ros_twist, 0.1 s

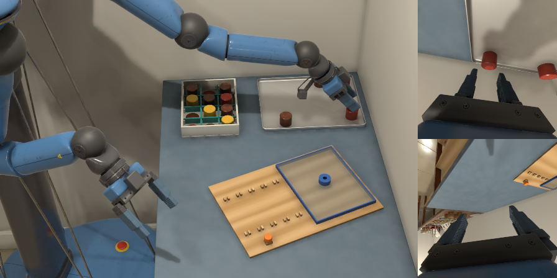R 405 -289 187, 72 -26 -64, 35 94 0, 94. L 795 347 66, 62 16 -77, -25 97 0, 45. Base. Camera 798 -1248 1358, -20 71 -68, 97 23 -4

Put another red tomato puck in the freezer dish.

right_twist: {linear: {x: 0.000, y: 0.000, z: 0.000}, angular: {x: 0.00, y: 0.00, z: 0.00}}
right_gripper: {position: 0.094}
left_twist: {linear: {x: 0.005, y: 0.002, z: -0.062}, angular: {x: 0.00, y: 0.00, z: 0.00}}
left_gripper: {position: 0.045}
cmd_vel: {linear: {x: 0.000, y: 0.000}, angular: {z: 0.00}}
